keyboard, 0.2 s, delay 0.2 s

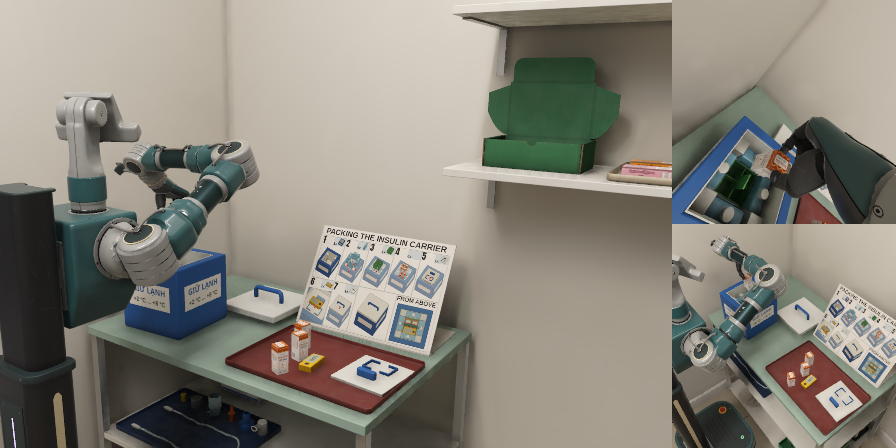R -457 389 1684, 10 99 -6, 46 0 89, 15, tips 15 25 124, 15 65 125, 6 44 64, -10 42 58, -22 41 52. Base. Camera 677, 0 22 98, 100 -2 0

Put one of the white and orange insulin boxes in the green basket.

> a1 w1 x15
